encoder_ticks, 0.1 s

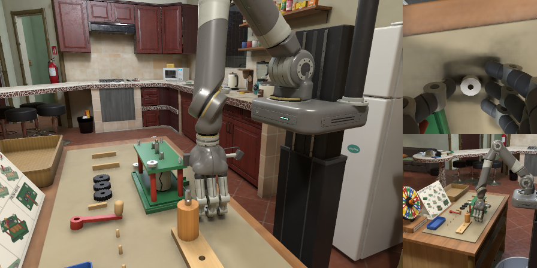R joints 3 38 18 130 -45 20 -29, 441 98 38, 0 0 -100, 26 97 0, 41, tips 0 -32 175, 30 29 178, 0 32 178, -30 28 177. Torso joints 853. Base. Camera 754 646 412, -46 -85 -26, -88 47 0
2078,2481,2255,3526,1535,2277,1714,41,0,-32,175,30,29,178,0,32,178,-30,28,177,853,0,0,2048

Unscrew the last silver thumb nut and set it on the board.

2078,2481,2255,3526,1535,2277,1714,42,0,-34,176,30,30,178,0,32,178,-30,31,178,853,0,0,2048
